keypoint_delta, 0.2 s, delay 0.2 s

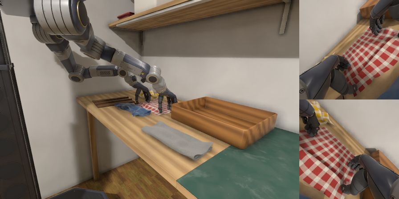R 91 294 861, 1 100 1, 70 -1 71, 61, tips 15 8 124, 21 84 125, 4 84 125, -13 85 122, -27 87 109. L -42 294 1012, 2 100 0, -90 2 -43, 60, tips 15 -9 124, 21 -84 125, 4 -84 125, -13 -84 122, -27 -86 110. Base. Camera 1070, 0 27 96, 100 -1 0

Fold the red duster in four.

R497491495496501498504500503t500500500i500499500m500499500r500498500l500498500 L496492499504499503494500501t500497500i500502500m500502500r500502500l500502500 B500500500
